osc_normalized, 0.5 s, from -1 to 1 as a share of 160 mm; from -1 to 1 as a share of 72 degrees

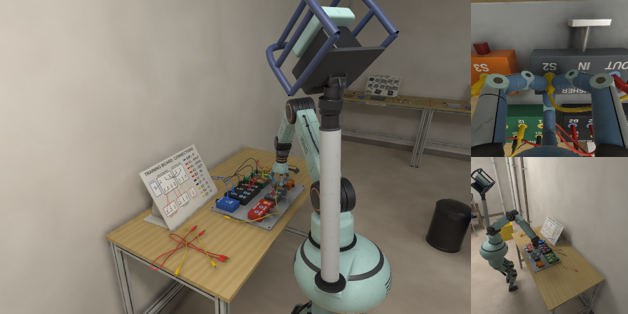R 343 -417 880, 0 0 -100, 51 86 0, 8, tips 0 -11 131, 11 6 132, -10 5 131. Base. Camera -204 926 1661, 48 -78 -39, -85 -53 0

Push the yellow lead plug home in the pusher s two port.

[0.000, 0.000, 0.000, 0.000, 0.000, 0.000, 0.69, 0.000, -0.078, 0.027, 0.089, 0.053, 0.042, -0.100, 0.050, 0.040, 0.000, 0.000, 0.000]
